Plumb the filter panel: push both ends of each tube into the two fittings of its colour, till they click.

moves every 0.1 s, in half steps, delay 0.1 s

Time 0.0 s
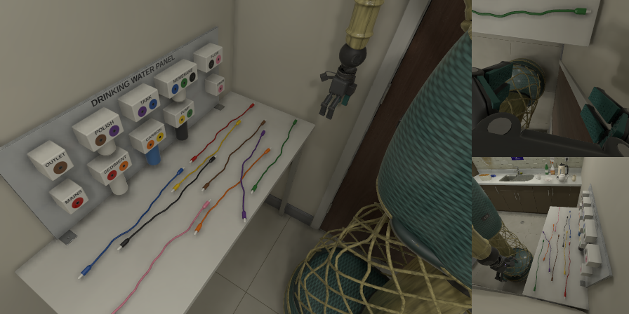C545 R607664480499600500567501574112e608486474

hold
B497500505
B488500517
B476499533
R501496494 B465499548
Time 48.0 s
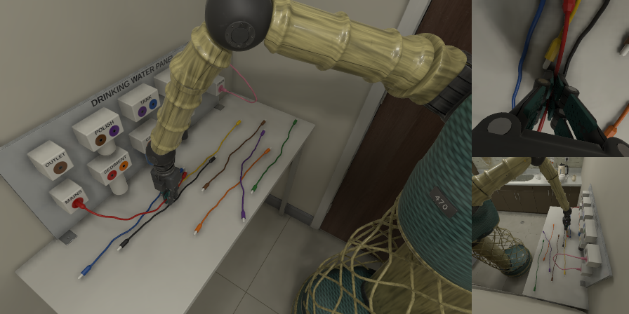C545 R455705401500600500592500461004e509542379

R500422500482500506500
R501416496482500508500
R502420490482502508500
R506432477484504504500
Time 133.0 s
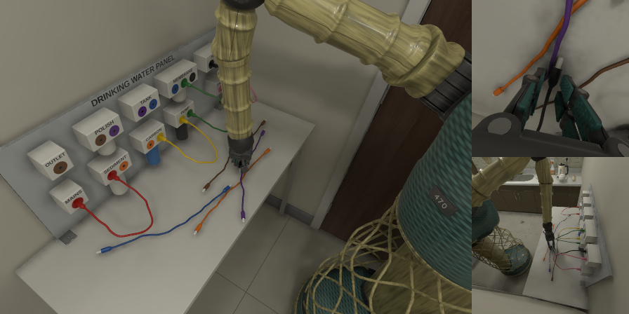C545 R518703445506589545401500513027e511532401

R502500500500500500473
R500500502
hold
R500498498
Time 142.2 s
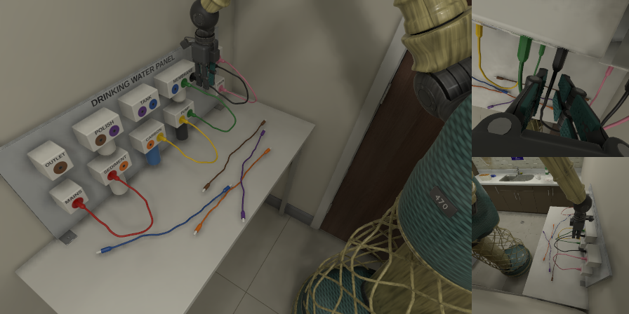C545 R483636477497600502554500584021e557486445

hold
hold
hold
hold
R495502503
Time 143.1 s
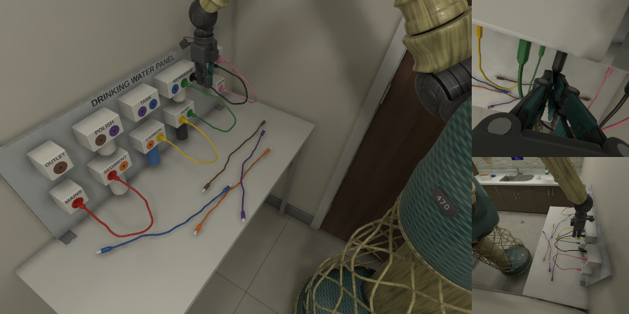C545 R482636478498600502554500584005e556488446

R485502511
hold
hold
R482504512
R480506514
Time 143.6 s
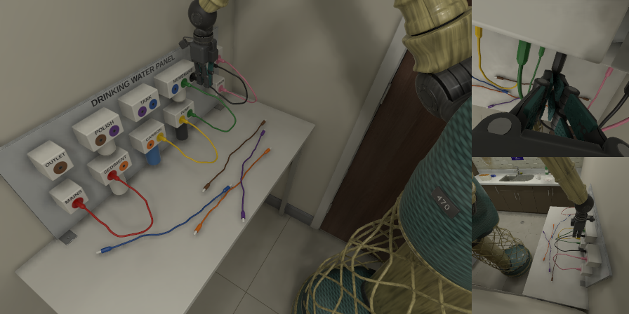C545 R482636478498600501554500584005e556488446

R480504514
R480502514
hold
hold
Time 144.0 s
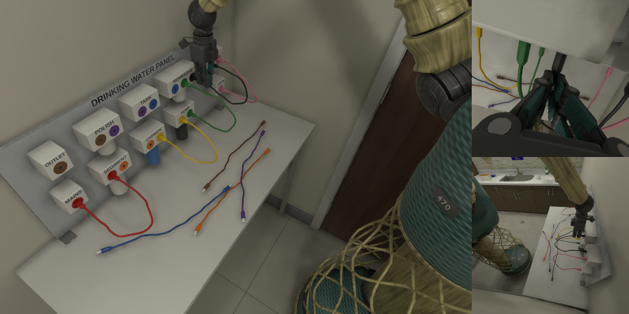C545 R482636478499600501554500584005e556488446

hold
R490500508
R498496501503500505521
R498498501
R497498503
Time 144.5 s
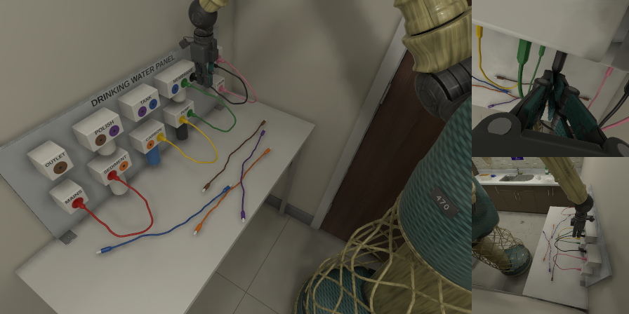C545 R483635478498600501553500585006e557487446

R502500499500502500500
hold
hold
R500498498
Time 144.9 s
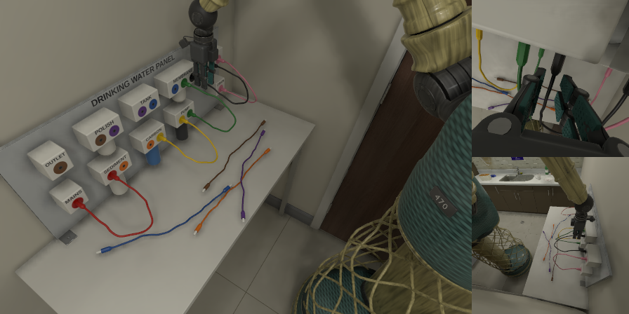C545 R482635478497600502554500584027e557487445

hold
hold
R507490498500500500503
R514478493
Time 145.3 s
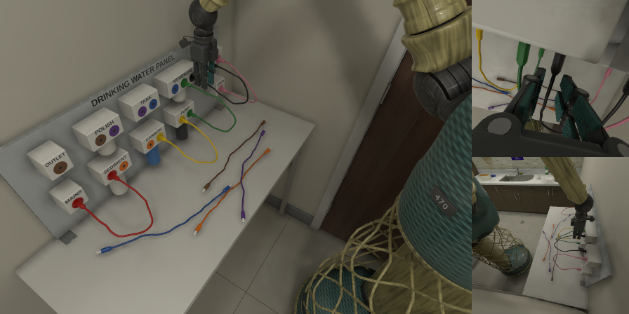C545 R482635478497600502554500584027e557487445

R530470489500504500500
R546470483500512500500
R567478478500520500500
R584486476500528500500
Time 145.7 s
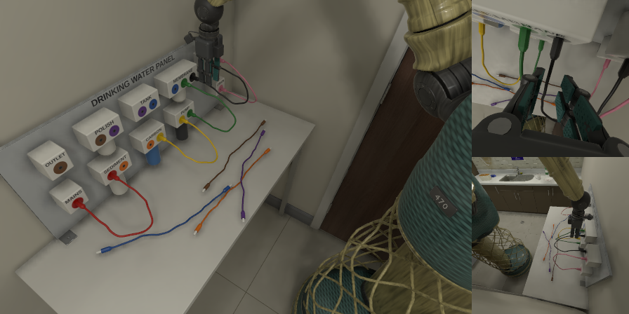C545 R488630476497600502558500582030e562481442

R601506474500536500500e531466467
R612526475500544500500e519474468
R615544478500550498500e505486472
R614556483500552498500
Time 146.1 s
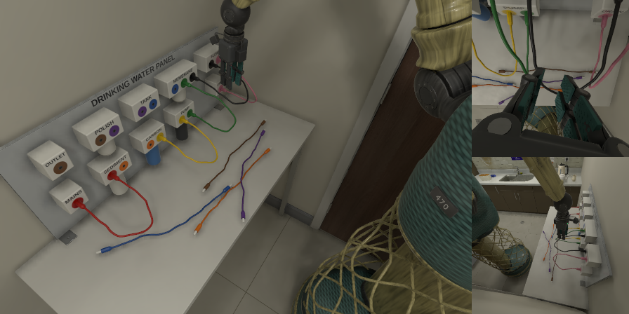C545 R509632471497600503577501564030e569474435

R612562489500554500500
R609568495500556500500
R603576499500556500500
R596582504500554500500
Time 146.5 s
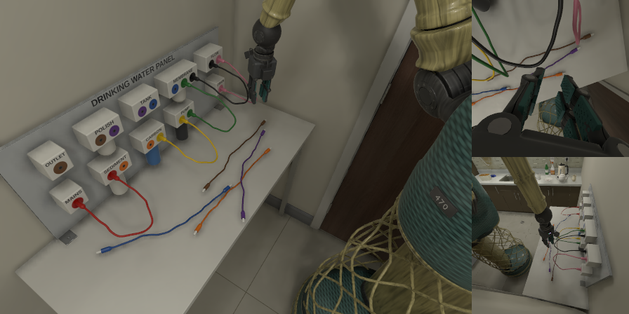C545 R533645468498600503596501528030e567475435

R587592508500552500500
R576600509500550500500
R560604515500544498500
R545604520500538498500
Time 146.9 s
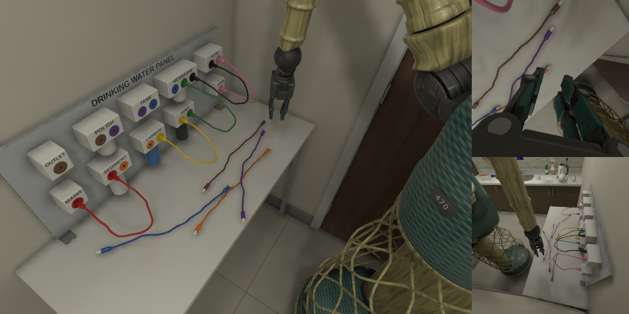C545 R552665469500600504599501488030e561488452

R517598529500528500500
R490588539500520502500
R465570547500512500500
R448552551500506500500
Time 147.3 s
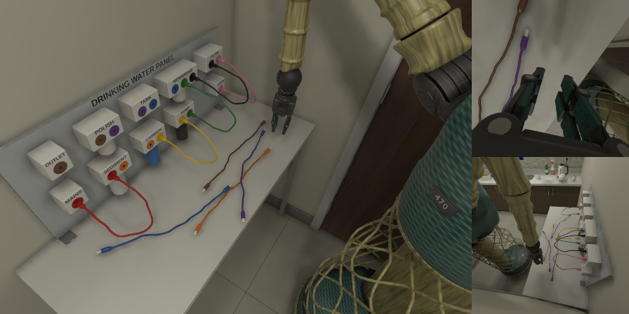C545 R557687476501600503594500466030e556508471

R443532545
R447516536
R463506526
R476502514
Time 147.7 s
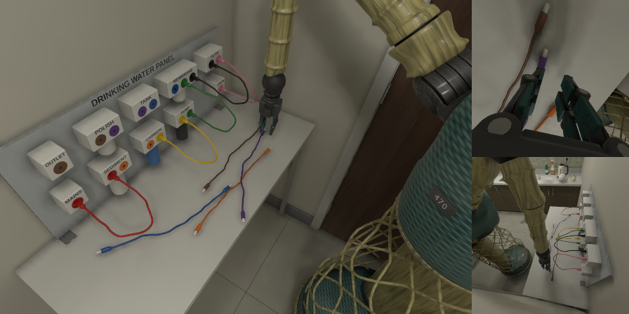C545 R545695486502600503593499463030e549517472

R488500507
hold
hold
hold
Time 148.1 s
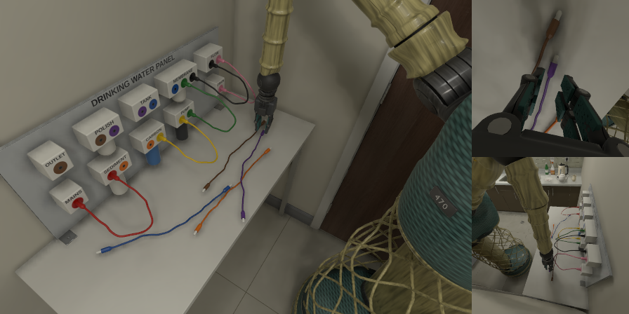C545 R542696488502600503593500463030e547518471

R500528498502506500497
R498556500502512500500
R498558501
R498540501
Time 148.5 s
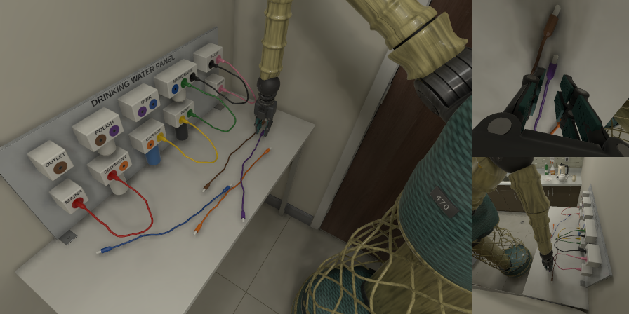C545 R542702488502600504591500459027e545524473

R502518499
hold
R501500494500500500500
R499498496500500500473
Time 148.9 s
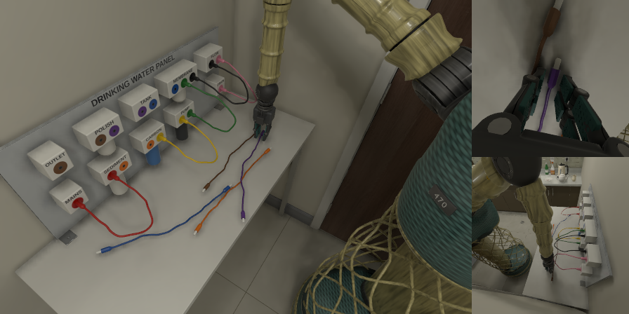C545 R542707489501600503591500458027e545529475

hold
hold
hold
hold
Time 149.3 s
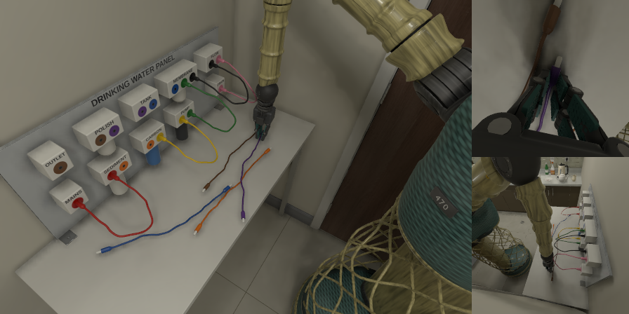C545 R542707488501600503591500458013e545529476

hold
R509476496
R516450494500502500500
R525424490
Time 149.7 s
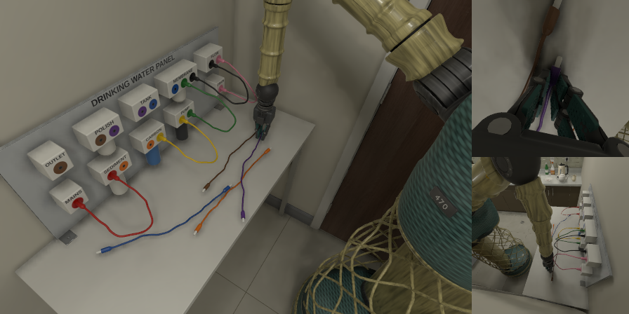C545 R542706488501600503591500458013e545527475

R534410486500504500500
R539406483
R544408482500504498500
R551414480500506498500
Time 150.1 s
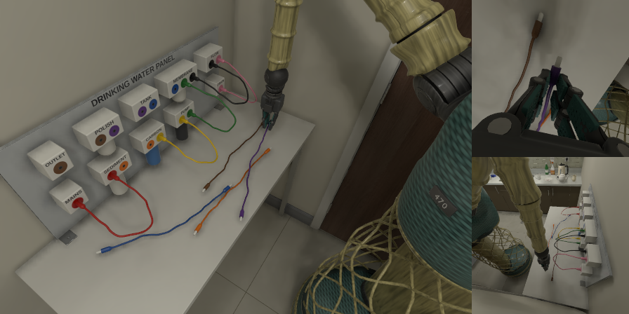C545 R549688486501600503590501456013e554510471

R559424480500506498500
R566450477500506500500
R568482476500506500500
R561526478500506498500
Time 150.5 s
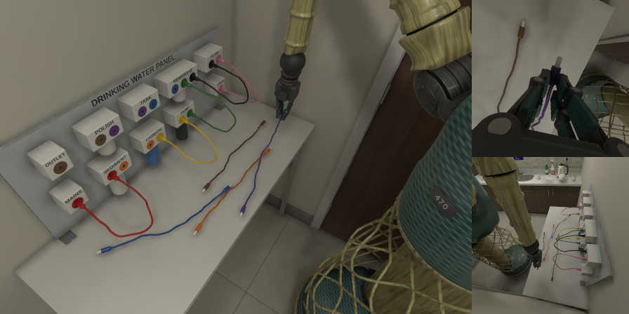C545 R561672481501600503588501453013e565494466

R550562484
R534586488499502498500
R523596491500502500500
R516596494e490604572
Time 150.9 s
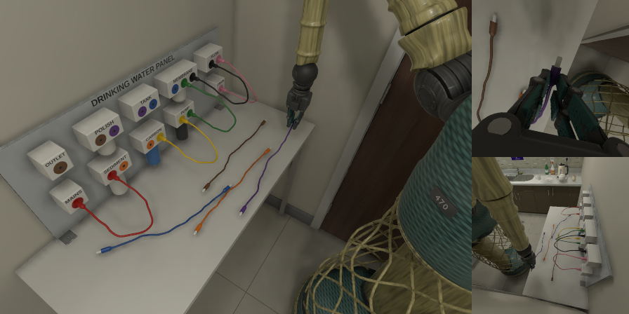C545 R571684478502600503587500450013e568505479

R511590497
R505574497
R502554499
R500526498
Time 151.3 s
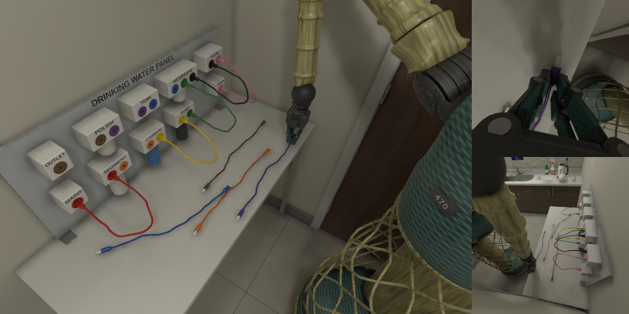C545 R574703477502600504586500449013e566526492

R500506498
hold
hold
hold
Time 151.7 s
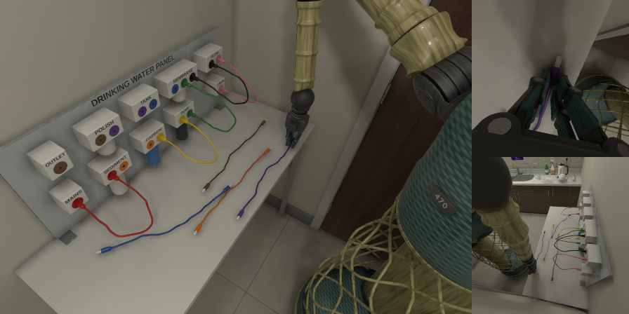C545 R574707477502600503586500449013e566530494

hold
hold
hold
R498498500
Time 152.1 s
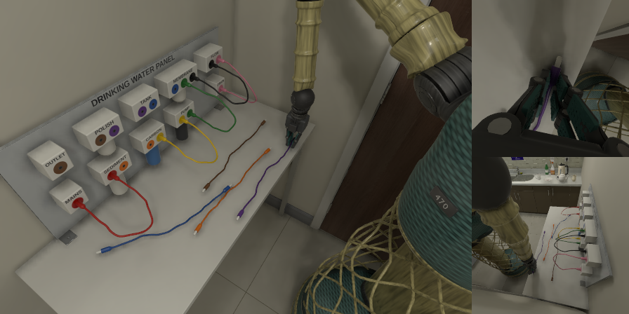C545 R574707477502600503586500449013e566530494

hold
hold
hold
R500500498500500500513
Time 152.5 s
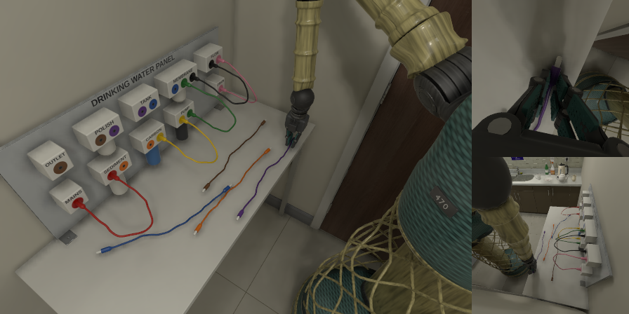C545 R574707477502600504586500449013e566530494

hold
hold
hold
R500492498500500500503
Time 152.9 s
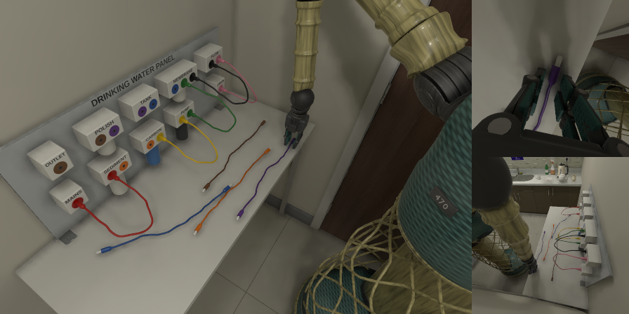C545 R574707477502600503586500449026e566530494

R497482497500502500500
R487468493500504500500
R475456485500506500500
R459450475500506498500
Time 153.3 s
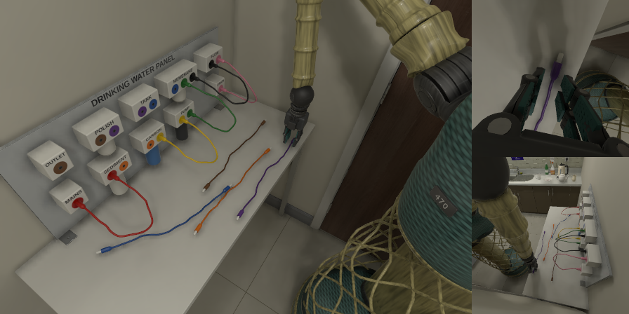C545 R572702476502600503585500448029e565526491

R441446464502508499500
R425450454502510499500
R416460450502512500500
R417478452500512500500
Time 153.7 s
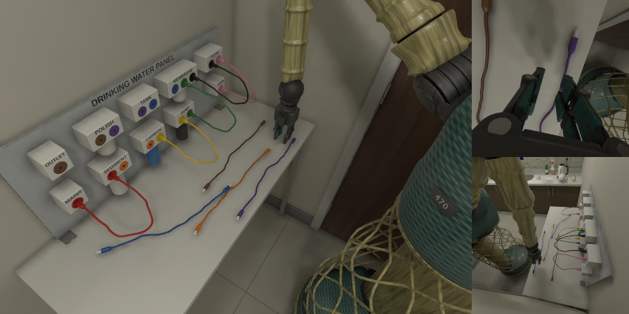C545 R558691468503600505581500442029e555514475

R428498459500508500500
R444514469500506500500
R462524480500506500500
R478526488
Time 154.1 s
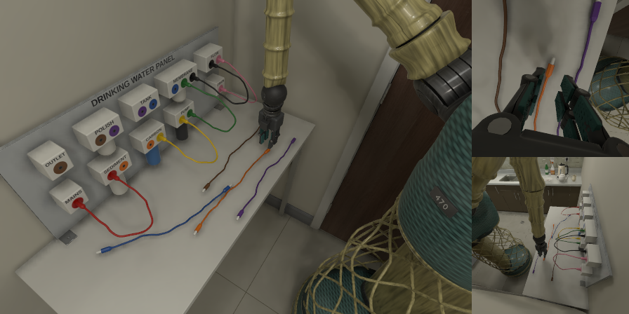C545 R544691460504600505577500437029e541512458

R489522493
R497514497
hold
R502500500
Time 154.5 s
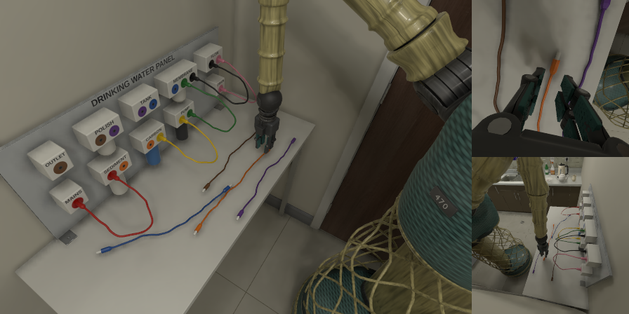C545 R542696459504600505577500436029e537517457

hold
hold
R502530500500504500497
R502558499500506500500
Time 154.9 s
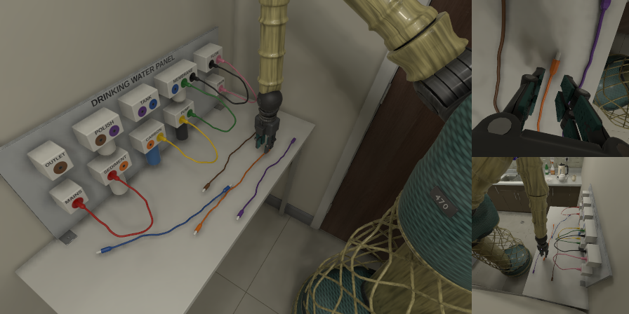C545 R542696459504600505577500436029e537517457

R504558501
R501540502
R502518499
hold
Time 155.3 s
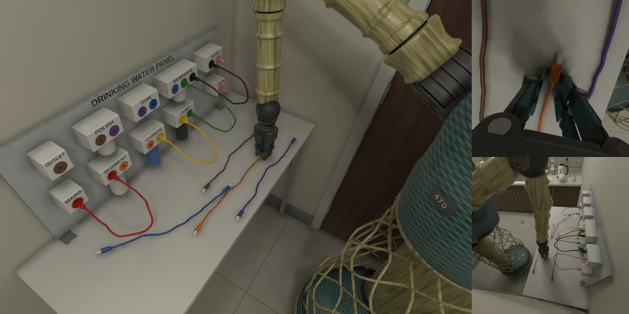C545 R542707460504600505575500434026e535529464

hold
R498502500500500500473
hold
hold
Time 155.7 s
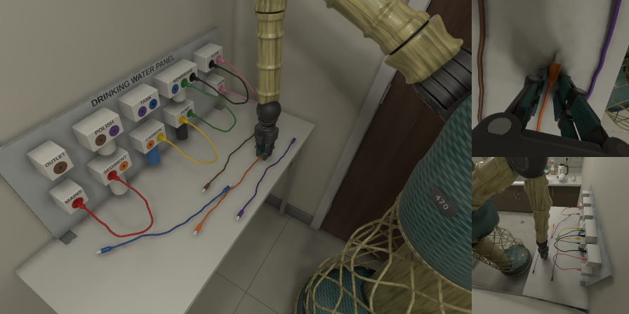C545 R542707459504600504575500434015e536529465

hold
hold
hold
R499488498500498500500
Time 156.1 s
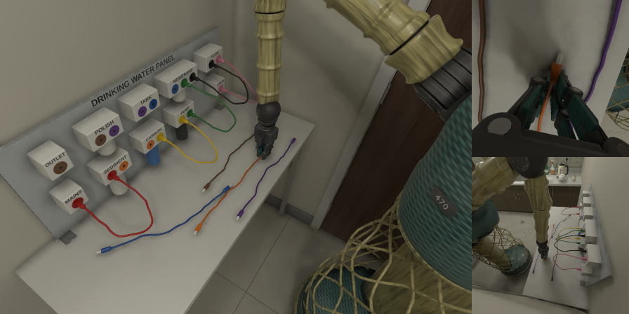C545 R542707460504600505575500434013e535529465

R496474493500494500500
R491458479500486500500
R484444467500476500500
R469434451500466500500
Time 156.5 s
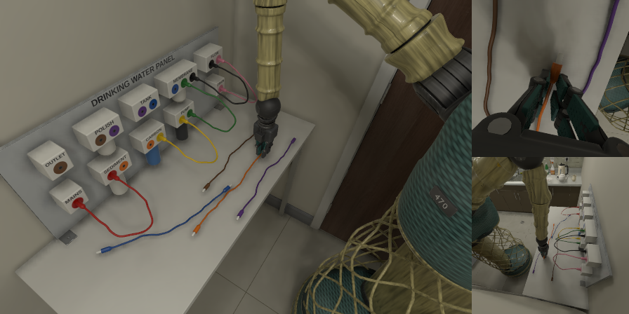C545 R541701457503600505580500440013e535524461

R454432439500458498500
R436440428500450498500
R420450426500442500500
R408458431498438500500
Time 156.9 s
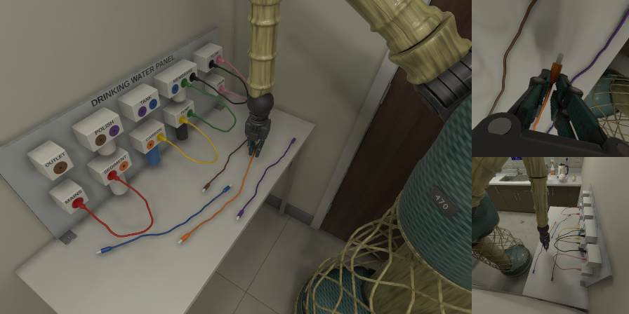C545 R529687443502600506595500470013e531510437

R397464441498436500500
R390470447498434500500
R386472453500434500500
R383472456500434500500
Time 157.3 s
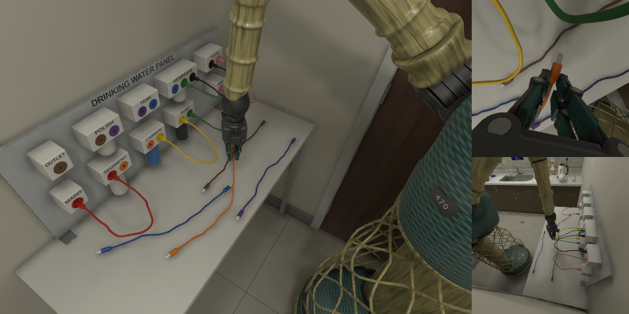C545 R506679431499600506598500519013e527505412

R381470457498436500500
R382472462498438500500
R385476467498442500500e493510496
R390480476500450500500e489516510
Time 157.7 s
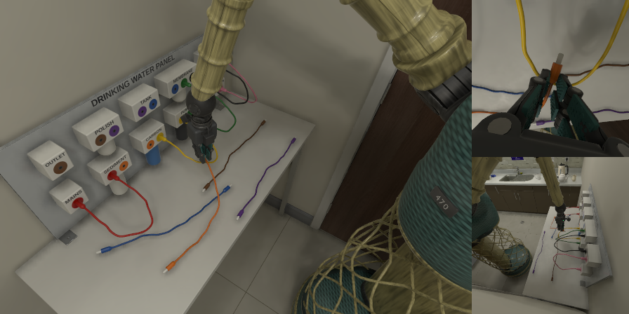C545 R481673422498600504578499562013e526505400

R396484486500458502500e488520515
R412488496500468502500
R432492501498478501500
R455496505500488502500
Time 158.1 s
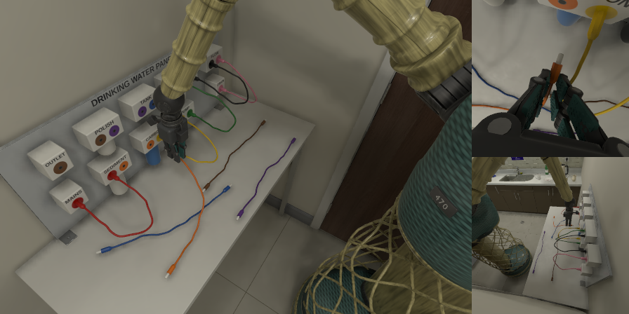C545 R460670420497600503557499582013e523509402

R476498506
R489498503
R498498500500500500500
hold
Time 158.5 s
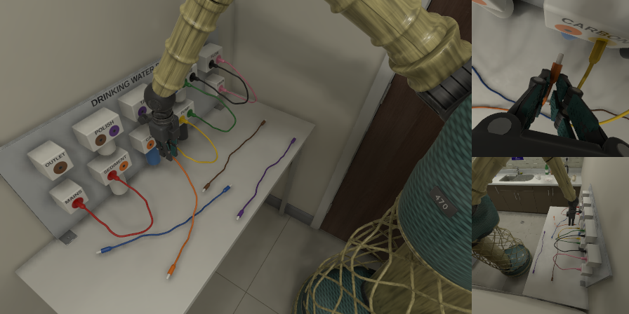C545 R454670421496600503554500584013e522512404

hold
hold
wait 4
R486498507
R472498513
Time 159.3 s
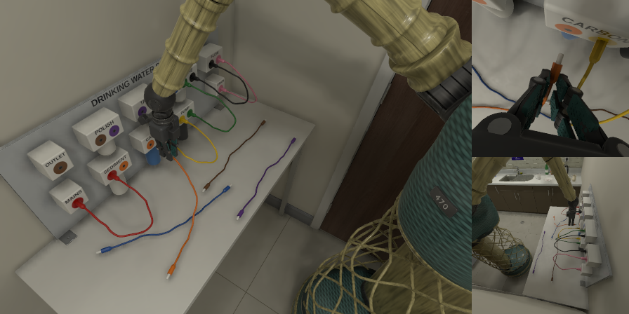C545 R454670421496600503554500584013e522512404

R471500515
R476500514
R481498512
R483498510501498502500
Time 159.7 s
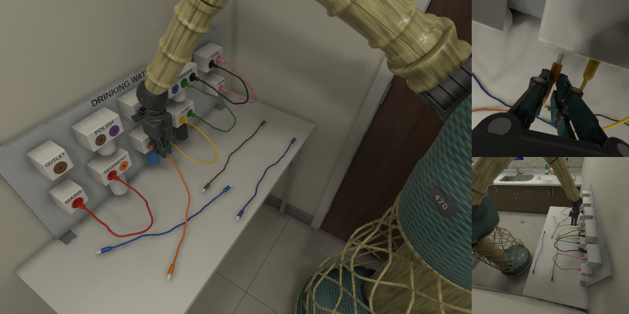C545 R448670425496600503554500584013e520515406

R485500511506498510500
R481500512510500517500
R478500513510500517500
R479496511509500515500
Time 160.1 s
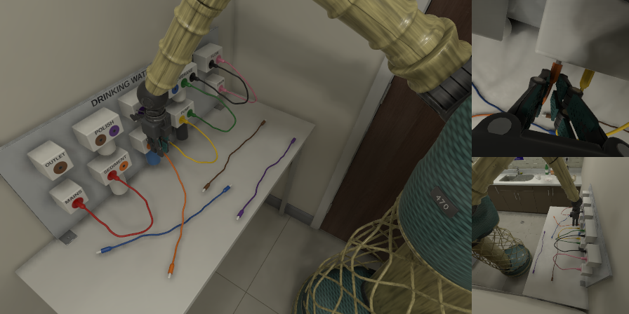C545 R446670426490599507554500584013e519516405

R476494513504500507500
R474490514501498502500
R476492514
R476496513504500509500
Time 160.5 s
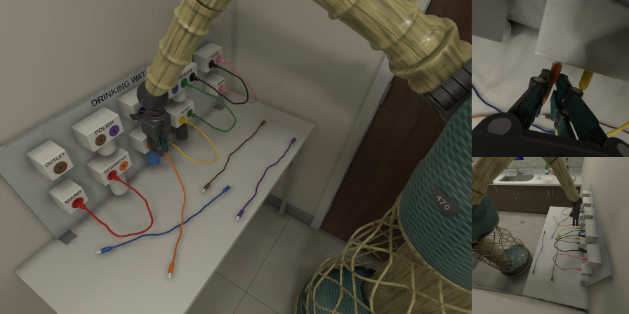C545 R446670427491599507554499584013e519516404

hold
hold
hold
hold
R488496505
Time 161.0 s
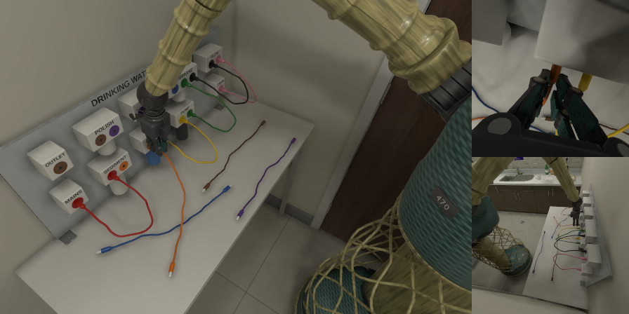C545 R445670427490599507554500584013e519516404

R496496501502500507513
R498496500
hold
hold
